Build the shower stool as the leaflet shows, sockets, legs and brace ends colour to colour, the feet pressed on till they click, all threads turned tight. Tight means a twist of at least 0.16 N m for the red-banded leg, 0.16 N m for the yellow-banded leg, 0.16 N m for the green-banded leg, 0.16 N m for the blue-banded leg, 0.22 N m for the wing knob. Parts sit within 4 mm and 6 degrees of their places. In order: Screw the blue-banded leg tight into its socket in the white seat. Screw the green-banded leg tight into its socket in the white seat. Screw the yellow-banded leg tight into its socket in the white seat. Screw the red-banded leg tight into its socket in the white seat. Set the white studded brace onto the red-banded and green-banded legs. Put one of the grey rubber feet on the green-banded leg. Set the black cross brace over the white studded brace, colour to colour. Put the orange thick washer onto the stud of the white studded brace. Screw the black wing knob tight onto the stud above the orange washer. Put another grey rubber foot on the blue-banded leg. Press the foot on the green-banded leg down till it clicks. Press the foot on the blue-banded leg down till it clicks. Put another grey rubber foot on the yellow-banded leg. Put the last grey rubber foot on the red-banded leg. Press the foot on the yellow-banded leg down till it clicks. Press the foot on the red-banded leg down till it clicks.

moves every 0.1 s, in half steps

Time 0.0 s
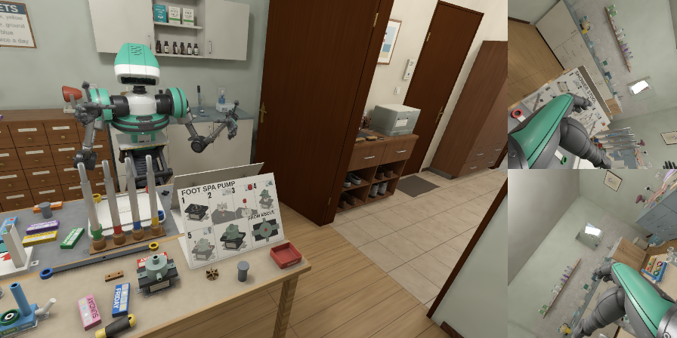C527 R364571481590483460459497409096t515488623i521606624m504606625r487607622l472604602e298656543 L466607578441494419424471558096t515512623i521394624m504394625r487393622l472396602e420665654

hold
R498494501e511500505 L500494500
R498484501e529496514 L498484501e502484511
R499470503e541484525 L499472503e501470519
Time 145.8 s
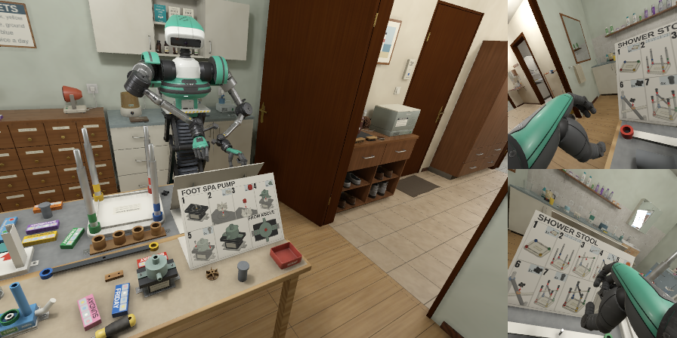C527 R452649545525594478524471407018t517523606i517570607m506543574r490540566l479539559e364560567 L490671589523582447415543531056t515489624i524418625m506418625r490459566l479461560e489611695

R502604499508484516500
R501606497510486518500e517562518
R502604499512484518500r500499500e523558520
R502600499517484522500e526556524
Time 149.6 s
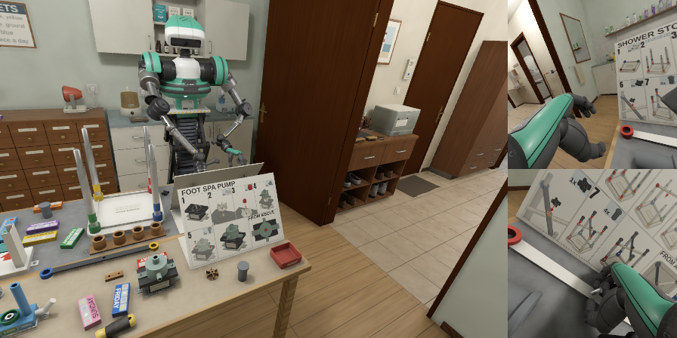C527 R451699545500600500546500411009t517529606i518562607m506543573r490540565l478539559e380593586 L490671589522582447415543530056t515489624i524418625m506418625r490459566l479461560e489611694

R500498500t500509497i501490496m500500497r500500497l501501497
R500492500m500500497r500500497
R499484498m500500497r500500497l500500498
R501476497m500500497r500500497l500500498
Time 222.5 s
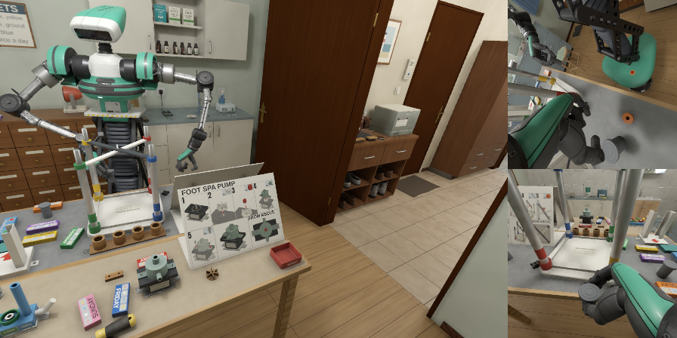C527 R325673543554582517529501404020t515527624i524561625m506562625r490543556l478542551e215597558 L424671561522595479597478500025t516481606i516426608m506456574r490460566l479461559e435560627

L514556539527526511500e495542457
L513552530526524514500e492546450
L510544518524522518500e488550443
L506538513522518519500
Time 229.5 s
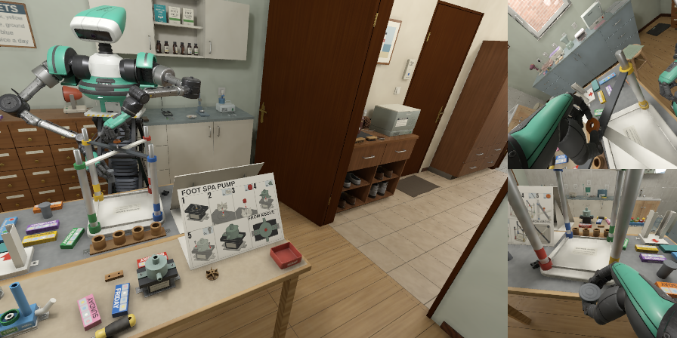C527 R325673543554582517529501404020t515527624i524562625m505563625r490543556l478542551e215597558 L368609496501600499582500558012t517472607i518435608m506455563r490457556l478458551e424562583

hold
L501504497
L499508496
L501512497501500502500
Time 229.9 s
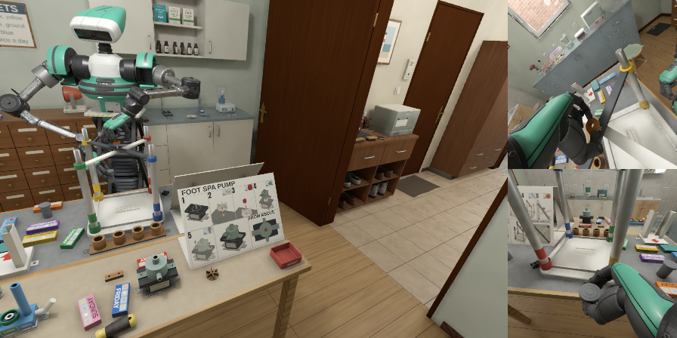C527 R325673542554582517529501404020t515527624i524562625m505563625r490543556l478542551e215597558 L368610496501600499582500557012t517472607i518435608m506455563r490457556l478458551e424562583

L500512500
L500510500
L500508500
L500506500
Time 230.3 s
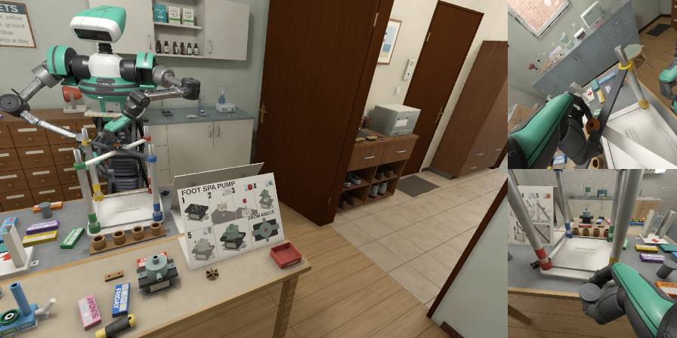C527 R325673543554582517529501404020t515527624i524562625m505563625r490543556l478542551e215597558 L368612496500600500582500558012t517472607i518435608m506455563r490457556l478458551e423563583

hold
hold
hold
L498504501
L498512501
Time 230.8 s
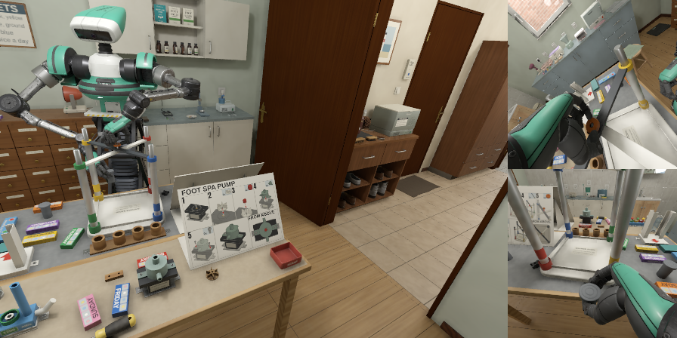C527 R325673543554582517529501404020t515527624i524562625m505563625r490543556l478542551e215597558 L368613496500600500582500558012t517472607i518435608m506455563r490457556l478458551e423563583

L498516501
L500514500
L500508500
hold
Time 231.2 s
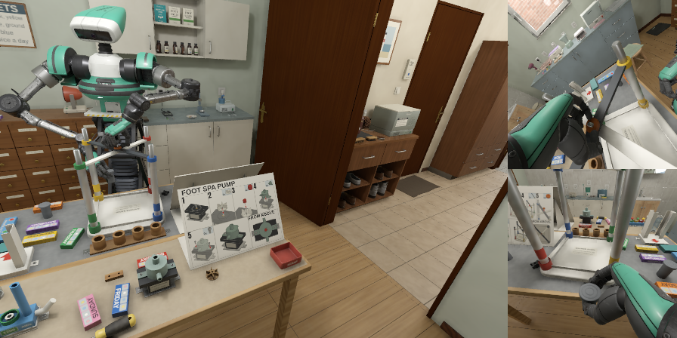C527 R325673542554582517529501404020t515527624i524562625m505563625r490543556l478542551e215597558 L368615496500600500582500558012t517472607i518435608m506455563r490457556l478458551e423564583

hold
L498500501t500497499i500506497
Lt500499500i500502499
Lt500501500i500499500
Lt500502500
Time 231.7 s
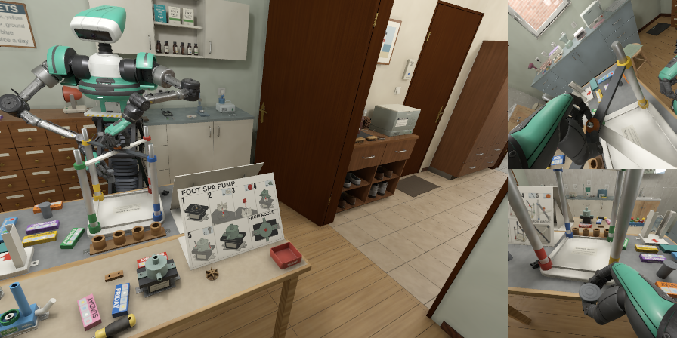C527 R325673543554582517529501404020t515527624i524562625m505563625r490543556l478542551e215597558 L368615496500600500582500558013t517473607i518435608m506455563r490457556l478458551e423564583

Li500498500
Lt499503500i500497500
Lt499505500i500493500m500500502r500501501l500501501
Lt499506500i499492500m500501506r500501502l500500503
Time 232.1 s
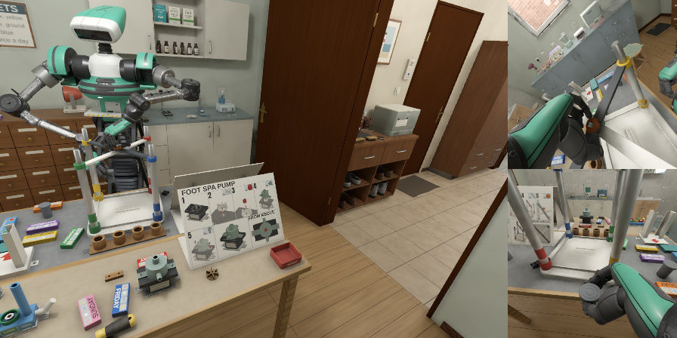C527 R325673543554582517529501404020t515527624i524562625m505563625r490543556l478542551e215597558 L368615496500600500582500558019t517476607i518431608m506455563r490457556l478459551e423564583

Li499495500r500502506l500501503
Lm500500506r500501504l501502506
L500496500m500500506
L500478500r500502503l500500503
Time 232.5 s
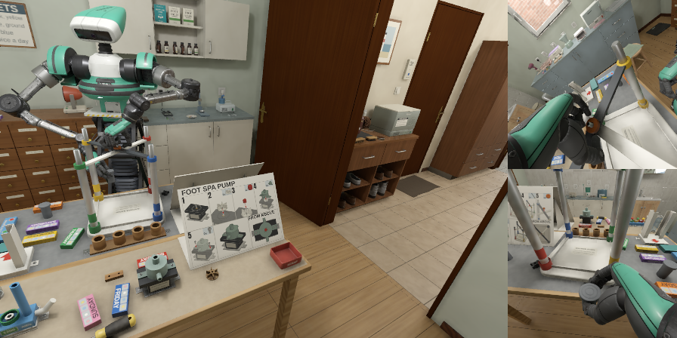C527 R325673543554582517529501404020t515527624i524562625m505563625r490543556l478542551e215597558 L368615496500600500582500558025t516481607i517426608m506456571r490459561l478461557e423564583

L500460500r500502503l500500502
L500448500m500500501r500501503
L502450499
L502468499r500499501l501500501
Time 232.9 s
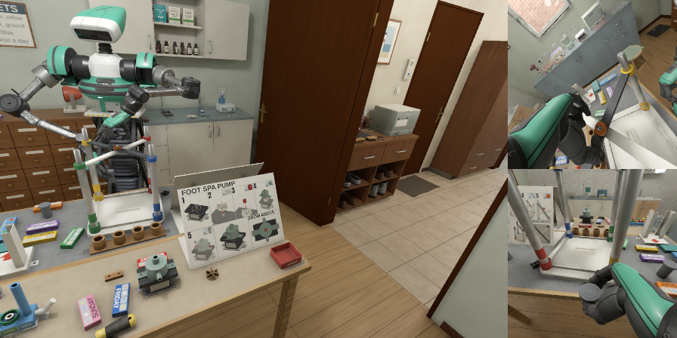C527 R325673543554582517529501404020t515527624i524562625m505563625r490543556l478542551e215597558 L368606496500600499582500557025t516481607i517426608m506456574r490461564l478461559e424562583

Rt502518495 Lr500499501
Lr500499501
L500500500
Li499500500
Lt501502503i499497505m500500504
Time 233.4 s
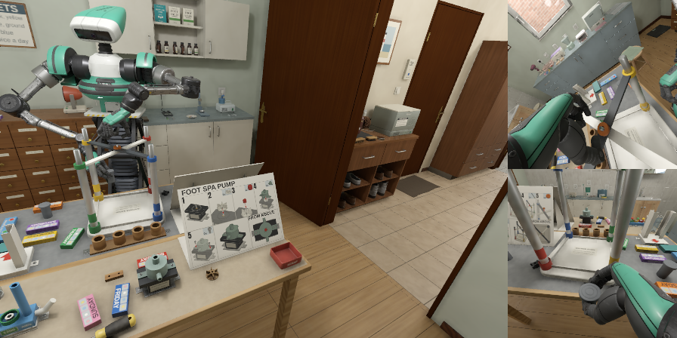C527 R325673542554582517529501404020t515527624i524562625m505563625r490543556l478542551e215597558 L368605496500600500582500558025t516481607i517426608m506456574r490460566l479461560e424561583

Lt501509512i501487514m499496522
Lt502520516i502476515m499473543
Lt499527511i504475508m500448543
Lt500520504i506487503m501446525
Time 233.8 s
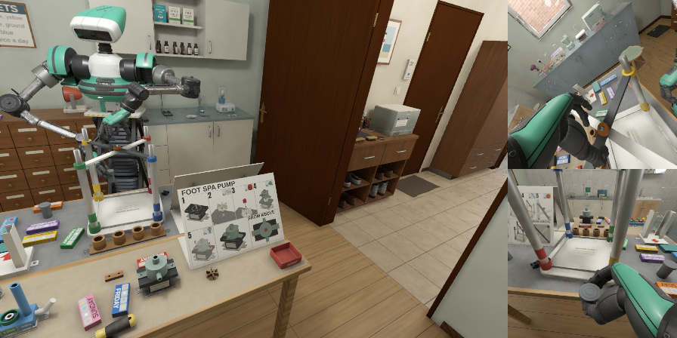C527 R325673543554582517529501404020t515527624i524562625m505563625r490543556l478542551e215597558 L368605496500600500582500558071t518501623i518400624m505430619r490460566l479461560e424561583

Lt498510500i505494500m501467506
Lt498504499m501484500
hold
Li501500500
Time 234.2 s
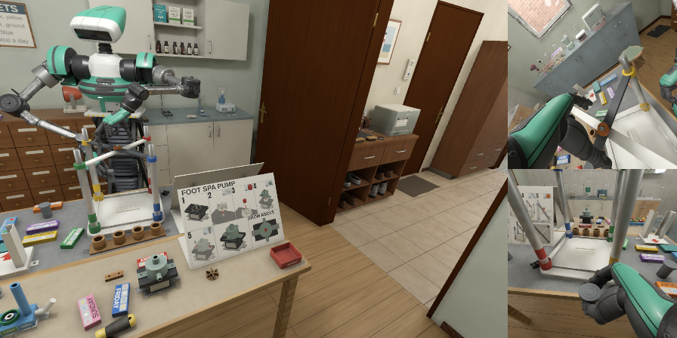C527 R325673543554582517529501404020t515527624i524562625m505563625r490543556l478542551e215597558 L368605496500600500582500558096t515512623i523394624m506394626r490460566l479461560e424561583

L504496502497498499500t500491501i501504501m500505499
L517490508487496499500t500485501i500510501m500512499e517488525
L533482514477492498500t500484501i500512501m500512500
L548474521470488499500t500487500i500512500m500513500
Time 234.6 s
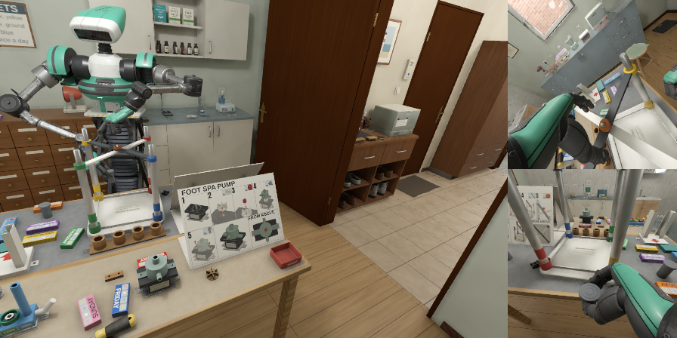C527 R325673542554582517529501404020t515527624i524562625m505563625r490543556l478542551e215597558 L370604496501600494581503559083t515500624i524402626m506402625r490460566l479461560e427559588

L556474525467484498500t500486500i500511499m500513500
L561480529466482496500t500493500i500511500m500512500
L562490531466480496500t500494500i500510500m500506500
L563502532467478498500t500495500i500501500m500501500l500500499
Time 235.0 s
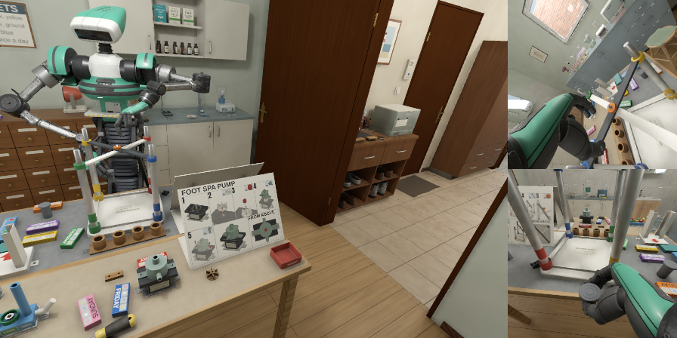C527 R325673543554582517529501404020t515527624i524562625m505563625r490543556l478542551e215597558 L384599501506595468572518567053t515486624i524419625m506419625r490460566l479461560e434557607

L561516536470474499500t500501500i500501500m500501500l500501500
L557530541473472499500t500501500i500501500
L549538544476472500500t500497500i500505500m500503500r500500499l500500499
L537542540481476501500t500499500i500503500m500503500r500500501l500499500
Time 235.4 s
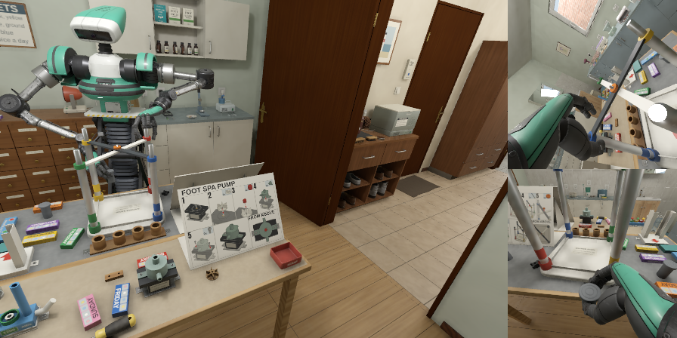C527 R325673543554582517529501404020t515527624i524562625m505563625r490543556l478542551e215597558 L396604509515587452559531575049t515485624i524421625m506420625r490460565l479461559e435554625

L526542535487480502500t500497500m500502500r500500501
L524544532489482502500t500501500
L522550536492478506500
L521560541494476509500
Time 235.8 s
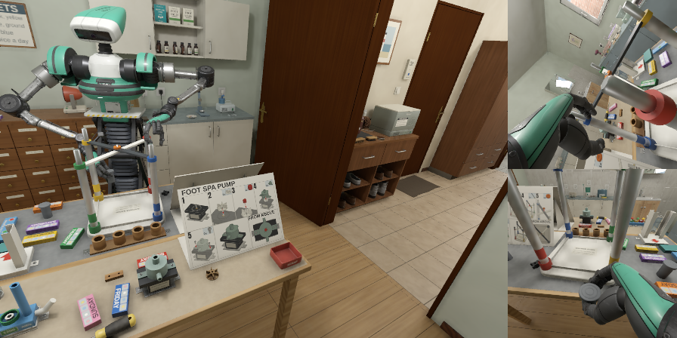C527 R325673542554582517529501404020t515527624i524562625m505563625r490543556l478542551e215597558 L401613516520583448547539580047t515484624i524422625m506422625r490460566l478460560e434552633

L517566546496474512500
L515576550501470516500
L509586552506468520500
L502594549513470520500
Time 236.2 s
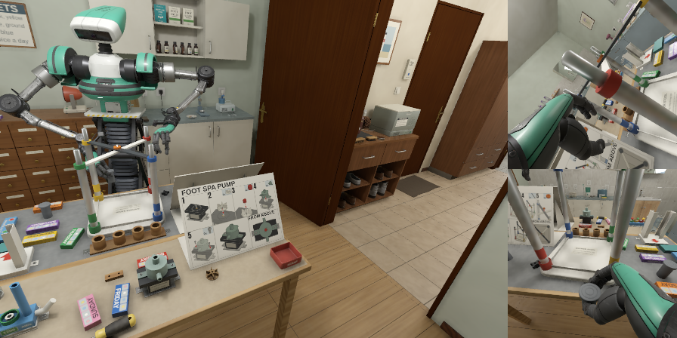C527 R325673543554582517529501404020t515527624i524562625m505563625r490543556l478542551e215597558 L404629527521585452525542587047t515484624i524422625m506422625r490460566l478460560e434554634

L497596546518472519500
L492600539522474522500
L491604533525474522500
L486606526526478521500e501534441
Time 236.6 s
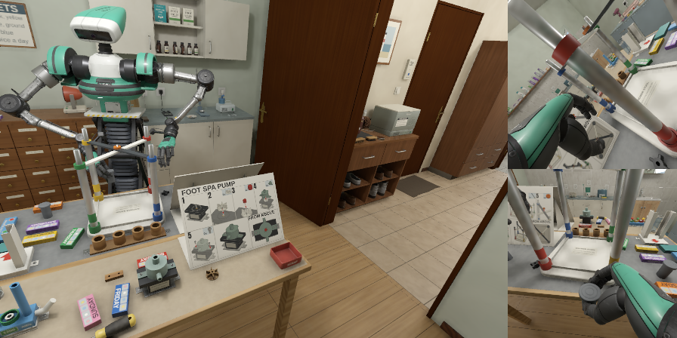C527 R325673543554582517529501404020t515527624i524562625m505563625r490543556l478542551e215597558 L403650535515594469502531595047t515484624i524422625m506422625r490460566l478460560e435559628

L485604520527480518500
L485598513530482516500
L483598514533484516500
L486580507527488515500
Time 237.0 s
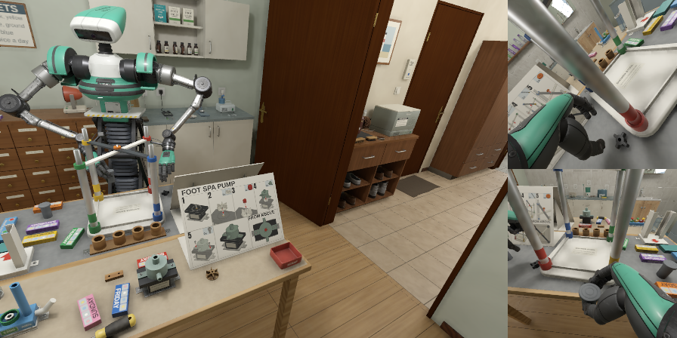C527 R325673542554582517529501404020t515527624i524562625m505563625r490543556l478542551e215597558 L399671540505599490486510599047t515484624i524422625m506422625r490460566l478460560e433567614

L490560507521490510500
L493532504511494505500
L497510502504498502500
hold
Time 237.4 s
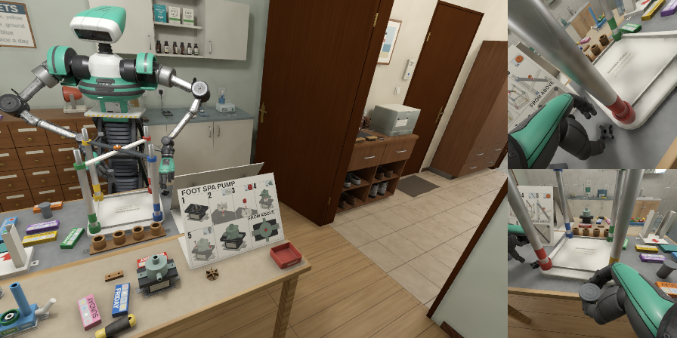C527 R325673542554582517529501404020t515527624i524562625m505563625r490543556l478542551e215597558 L398680541500600500481500598047t515484624i524422625m506422625r490460566l478460560e432570609

hold
L500520500500508500500
L500540500502516499500
L498550501
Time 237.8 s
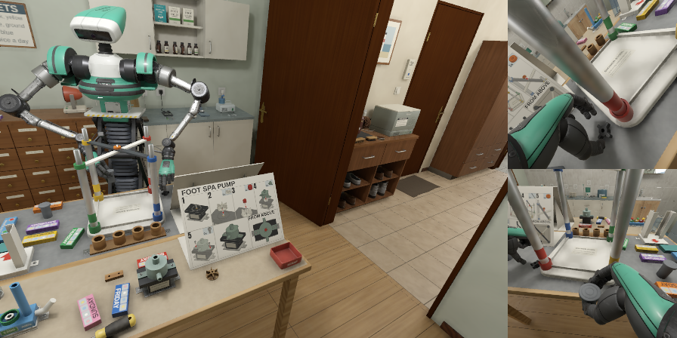C527 R325673543554582517529501404020t515527624i524562625m505563625r490543556l478542551e215597558 L398682541500600500485500599047t515484624i524422625m506422625r490460566l478460560e431572608

L499546498500506500500
L500538500
L499526503e491516487
L500514500e495506489
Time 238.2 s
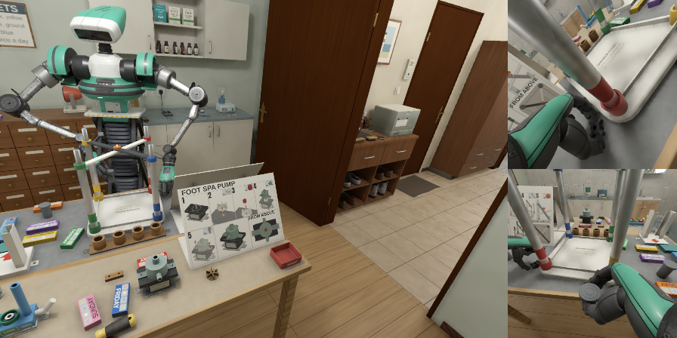C527 R325673543554582517529501404020t515527624i524562625m505563625r490543556l478542551e215597558 L398692541500600501489499599047t515484624i524422625m506422625r490460566l478460560e429577605

hold
L500500500
hold
Lt500497500i500503500m500502500
L500500500499506498500t500495500i500505500m500505500
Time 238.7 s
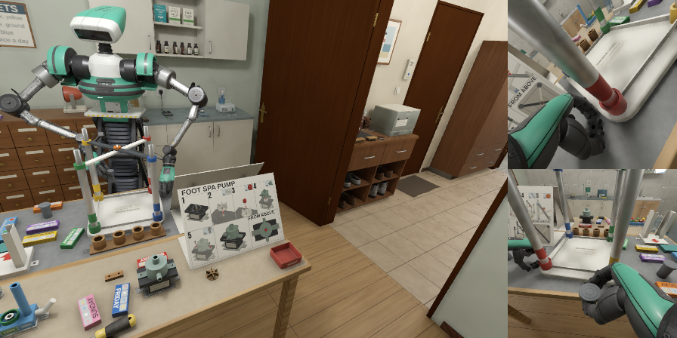C527 R325673543554582517529501404020t515527624i524562625m505563625r490543556l478542551e215597558 L398692541500600501489499599046t515484624i523423625m506422625r490460566l478460560e429577604

L500498500499514498500
L500498500500518500500t500496500i500505500m500505500
L500498500501518502500t500496500i500505500m500505500
L500500500500518500500i501505500m500505500
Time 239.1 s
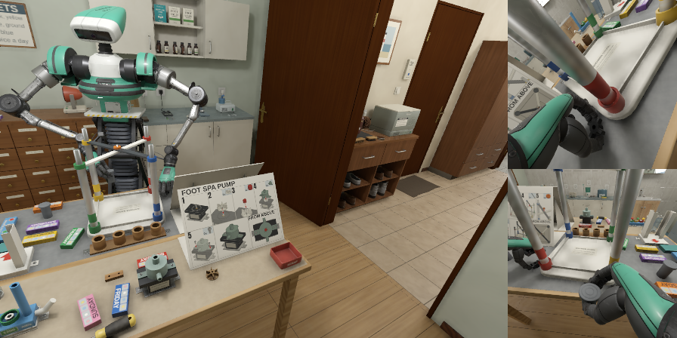C527 R325673543554582517529501404020t515527624i524562625m505563625r490543556l478542551e215597558 L398692541501600500498500600035t515479624i523429625m506428625r490460566l478460560e429576604

L500498500500518500500t500496500i501505500m500505500
Lt499496500i500505500m500505500
Lt499496500i500505500m500505500
Lt499500500i500505500m501500500
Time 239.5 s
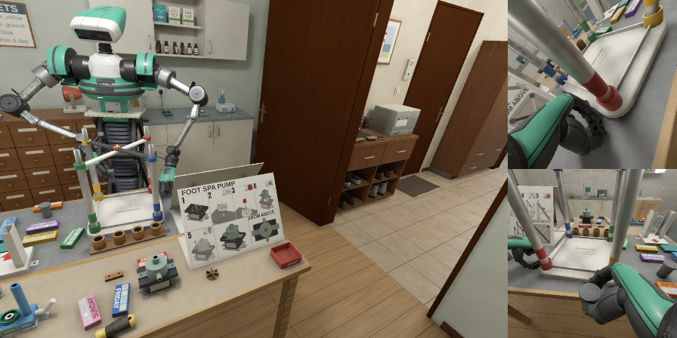C527 R325673543554582517529501404020t515527624i524562625m505563625r490543556l478542551e215597558 L398692541500600500508500600025t515475625i524437625m506434626r490460566l478460560e429576605

Li500505500m500499500
Lt501493499i500502500m500504499r500500499
Lt502482496i499504498m499508497r500500497l501500498
Lt502479494i499506497m499510496
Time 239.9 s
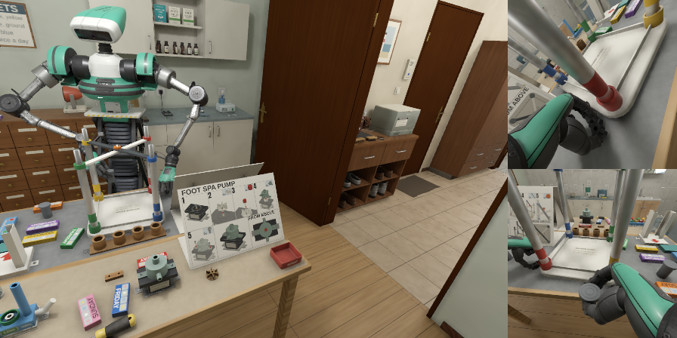C527 R325673543554582517529501404020t515527624i524562625m505563625r490543556l478542551e215597558 L398692541500600500508500600023t515475625i524439626m506434626r490460566l478460560e429576605

L500498500i499507497r500500497l501500497
L499482498i499508497m500511496r500500497
L500462500t501482495r500500497l500500498
L504440499497500499500r500500497l500500498
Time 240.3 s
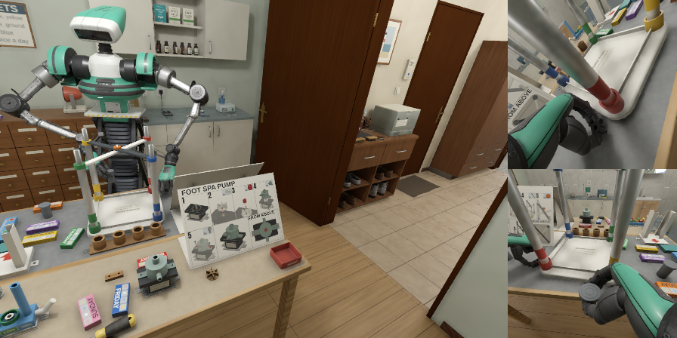C527 R325673542554582517529501404020t515527624i524562625m505563625r490543556l478542551e215597558 L398690541500600500508500600021t515472624i524440625m506434625r490460562l479460556e430573606

L513428498493498497500
L530426492484494491500t501480494m499512496r500499497l500499498
L547430488474490486500t501478493i498509497m499513495l500499498
L558430485468484485500t502475492i498510497m499514495r500499498l500499498
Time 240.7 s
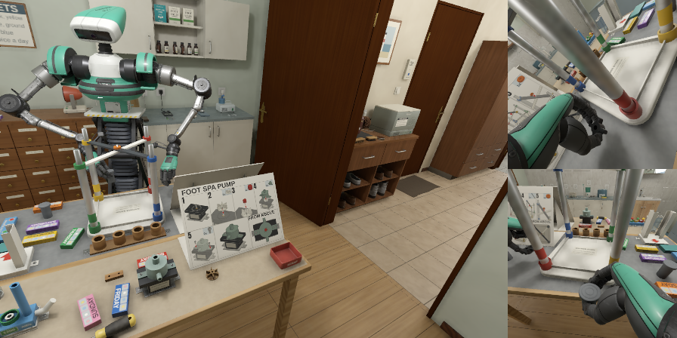C527 R325673543554582517529501404020t515527624i524562625m505563625r490543556l478542551e215597558 L404674539506599490504510599021t515472624i523440625m506434625r490459558l478459553e434566615

L555426485468482485500t502474491m499515494r500499498l500499498
L549416484469480487500
L539406483469478490500r499499499
L528398484470476491500
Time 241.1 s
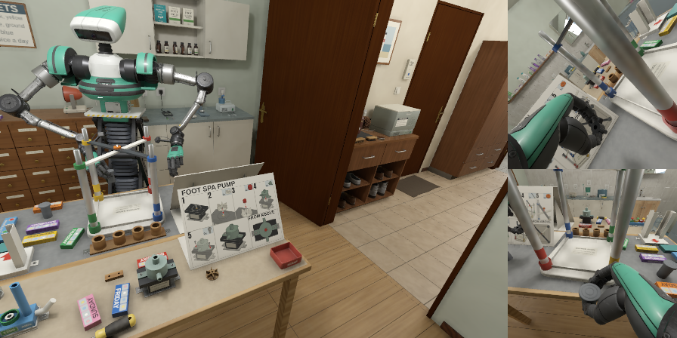C527 R325673543554582517529501404020t515527624i524562625m505563625r490543556l478542551e215597558 L414656535518594470492532595020t515472624i523440625m506434626r490458556l478458551e435560625

L513394484471476493500
L498392482473476499500
L487392480473478503500
L476394475477478508500
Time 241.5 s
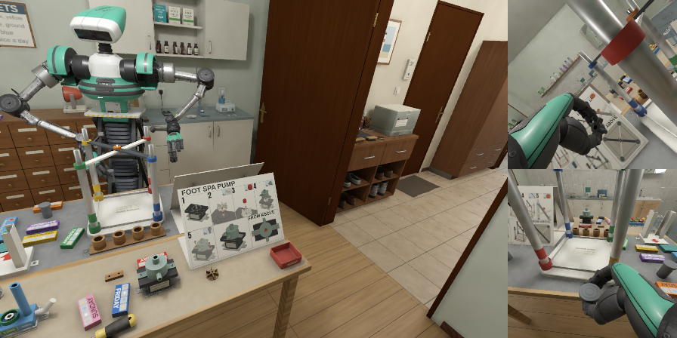C527 R325673543554582517529501404020t515527624i524562625m505563625r490543556l478542551e215597558 L415637532525587458480547586020t515472624i523440625m506434626r490458556l478458551e434556632

L467398469479480512500
L458404463481480515500t501475492r500499499
L452408458483480518500t499482495i500506498m500512496l500500499
L446414449488480522500t500481494i500507498m500512495
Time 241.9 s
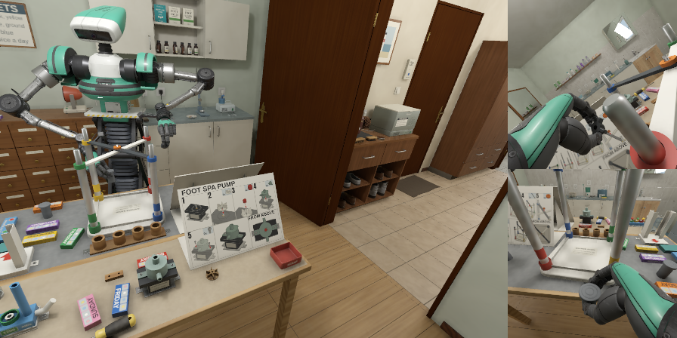C527 R325673543554582517529501404020t515527624i524562625m505563625r490543556l478542551e215597558 L407614524524582448461557572020t515472624i523441625m506434626r490458556l478458551e435556628

L444420442493480526500t500482495i499506498r500499500e503508418
L440430437499480527500i499506498e496502397
L439436430502478528500t501480494i499507498m500513495e488496382
L436448430509478528500t501477492i499508497m500514494
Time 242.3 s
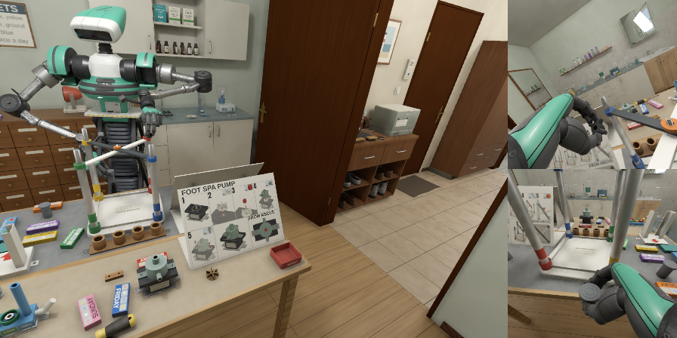C527 R325673543554582517529501404020t515527624i524562625m505563625r490543556l478542551e215597558 L395599511515585449440549564020t515473624i523441625m507434625r490457556l478458551e434557609

L437458432513476527500t501474491i499509497m499515494
L440472439520476525500
L444484449523478523500
L447494461527478518500t502477492i498507497m499514494
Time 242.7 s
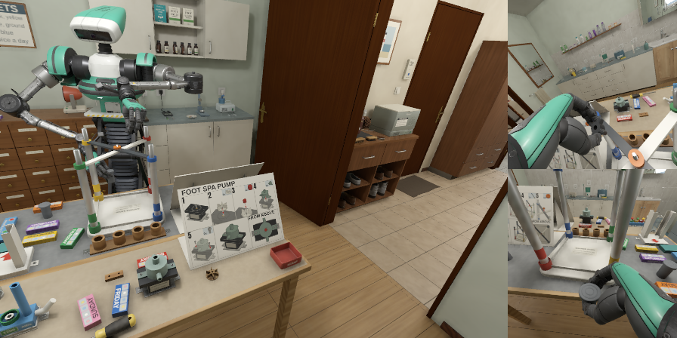C527 R325673542554582517529501404020t515527624i524562625m505563625r490543556l478542551e215597558 L382593499506592463423528557019t514472624i524442625m506434626r490457556l478458551e425556585

L451504470529480514500t503475491i498508497m499516494
L454512483533484509500t502482494i499505498m500512495e446492430
L458518492534490508500t502480494i499506498m500513495
L464524500535494505500t502478493i499508497m500515494
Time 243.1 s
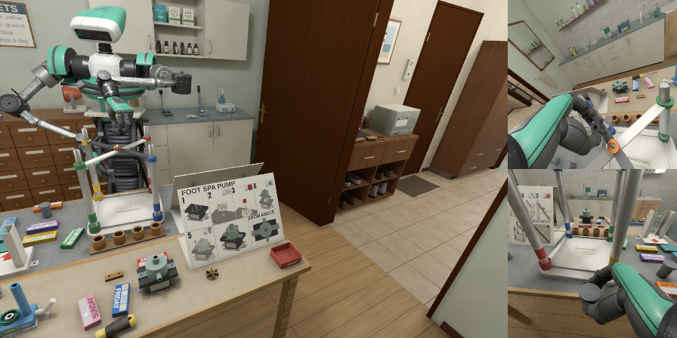C527 R325673542554582517529501404020t515527624i524562625m505563625r490543556l478542551e215597558 L372595495502599485415510552020t514472624i523441625m506434626r490457556l478458551e415555570

L470534506532496505500t502480494i499506498m500514495
L482534505520498501500t501483495i499505498m500512495
L494528502
L500516500
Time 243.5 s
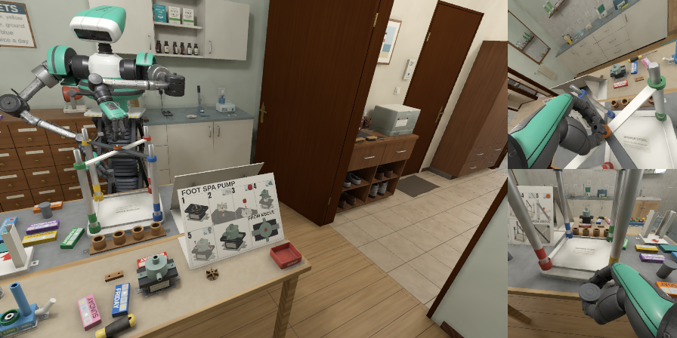C527 R325673542554582517529501404020t515527624i524562625m505563625r490543556l478542551e215597558 L368602496501600500414500551020t514472624i523441624m507434626r490457556l478458551e409557566

hold
L501500502
hold
L500500500501500502500
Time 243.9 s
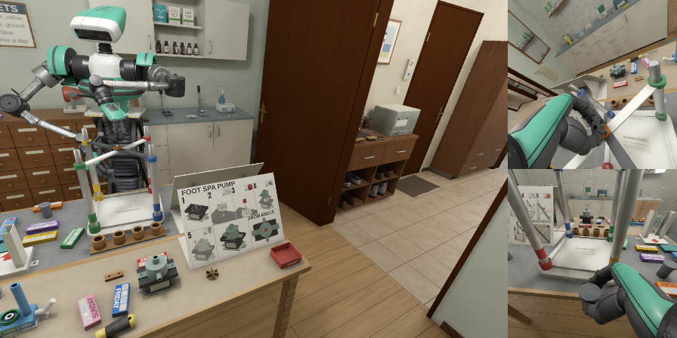C527 R325673543554582517529501404020t515527624i524562625m505563625r490543556l478542551e215597558 L368603496501600500414500551020t514472624i523441624m507434626r490457556l478458551e409558566

L504504499503500501500
L508508502504500499500
L509510503504500499500
L507512503
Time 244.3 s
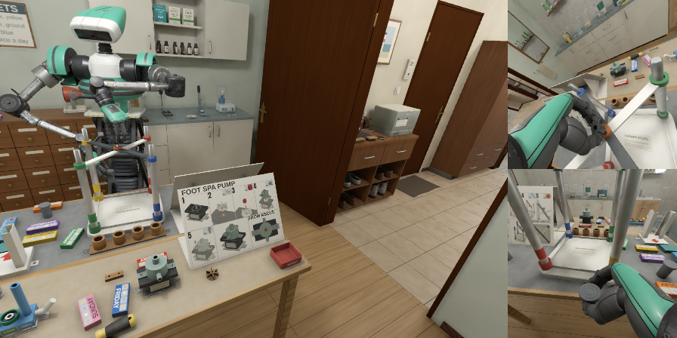C527 R325673542554582517529501404020t515527624i524562625m505563625r490543556l478542551e215597558 L369604497500600503414499551020t514472624i523441624m507434626r490457556l478458551e410558566

L503514501
L500512500
L500510500t502481495i500505499m499513495
Lt502482495i500504499
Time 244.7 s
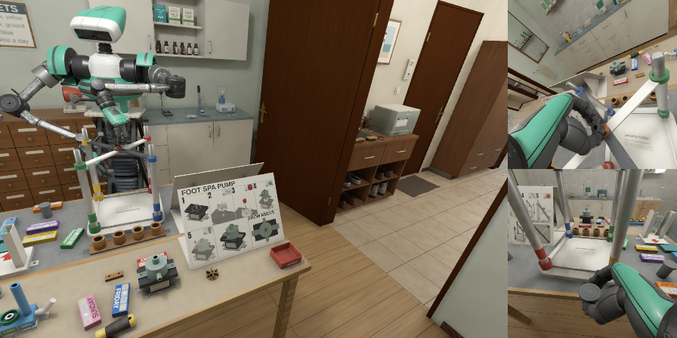C527 R325673543554582517529501404020t515527624i524562625m505563625r490543556l478542551e215597558 L370606497500600503414499551020t514472624i523441624m506434625r490457556l478458551e410559566

Lt502481494
L500502500t502478493i499506498m500514494
L500502500500502500500t502474491i499508497m500515493
L500502500500514500500
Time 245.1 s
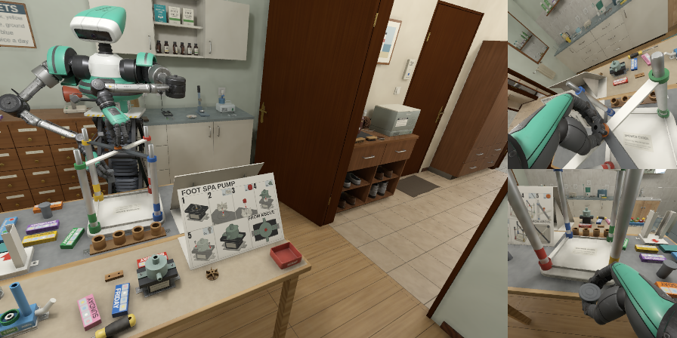C527 R325673543554582517529501404020t515527624i524562625m505563625r490543556l478542551e215597558 L370607497500600503415499552019t515472624i524442624m507435625r490457556l478458551e410559566

L501500497498526501500m499515494
L501500497498534501500i498507498
L501500497497534502500e527490525
L500500500497534502500t501482495i499504499m500512496
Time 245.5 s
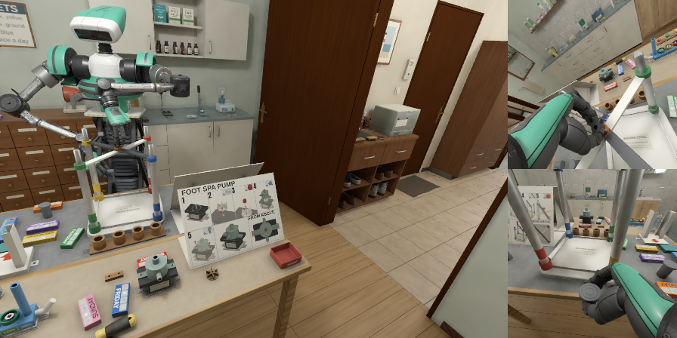C527 R325673543554582517529501404020t515527624i524562625m505563625r490543556l478542551e215597558 L370606496500600501428499570019t515472624i523441625m506435625r490457556l478458551e414558570

Rt501518494i498489496m501493497 L500500500496536501500t502480494i499505498m500513495
L499500498498542501500t501482495i499504499m500512496
L501500497500548500500m499512495
L501500497500550500500
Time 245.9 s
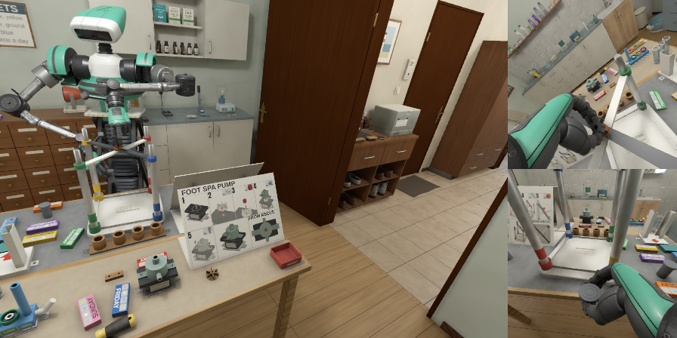C527 R325673543554582517529501404020t515527624i524561625m506563625r490543556l478542551e215597558 L370606496500600500449500586020t516472624i523441625m506434625r490457556l478458551e419558576

L501502497500550500500
L501502497498550501500t500480494i499506498m500513495
L501500497498552501500t500477492i499507497m500514494
L498500497500552500500t500475491i499509497m500515494e518492527
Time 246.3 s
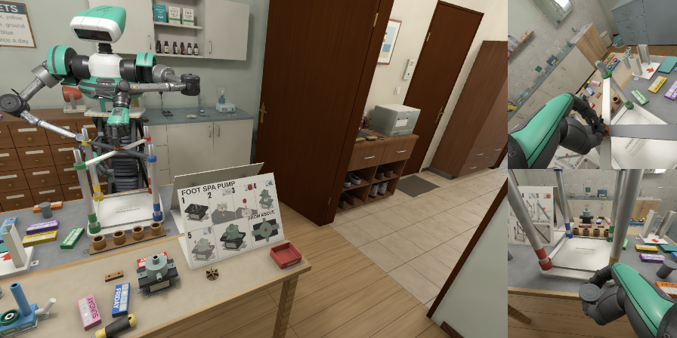C527 R325673543554582517529501404020t514527624i524561625m506562625r490543556l478542551e215597558 L369607496500600500488500599019t516472624i523441625m506435625r490457556l478458551e424558582

L498500497500552500500i499508497
L498500497500550500500
L499500498501550502500
L499500498501552502500
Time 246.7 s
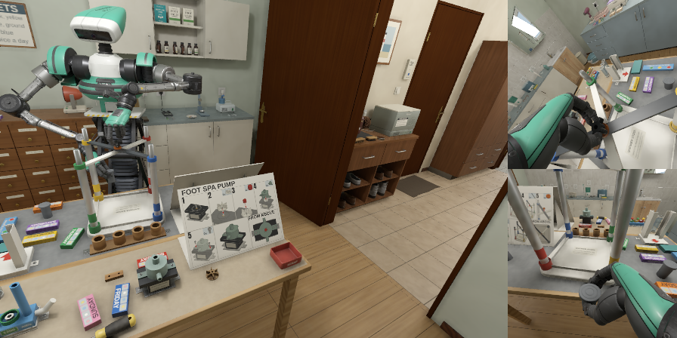C527 R325673543554582517529501404020t514527624i524561625m506562625r490543556l478542551e215597558 L369607495500600501524499597019t516471624i523441625m506435625r490457556l478458551e426557586

L499500498498552501500
Rt503519495i498490497 L499500498498552501500
L499500498500552500500
L497500499500552500500
